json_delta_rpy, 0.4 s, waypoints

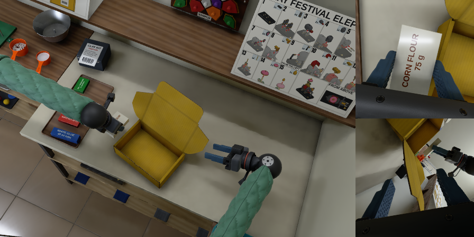R 835 -309 167, -20 91 -36, -86 2 52, 66. L 711 63 115, 38 2 -93, 4 -100 0, 58. Camera 350 -406 1281, 41 22 -89, 60 -80 8

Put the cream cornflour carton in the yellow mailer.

{"right": {"position": {"x": -0.8, "y": -0.1, "z": 0.7}, "rotation": {"roll": 0.1, "pitch": 0.0, "yaw": 0.0}}, "left": {"position": {"x": 19.4, "y": -111.6, "z": -11.7}, "rotation": {"roll": -0.2, "pitch": 0.3, "yaw": -3.8}, "grip": 0.46}}
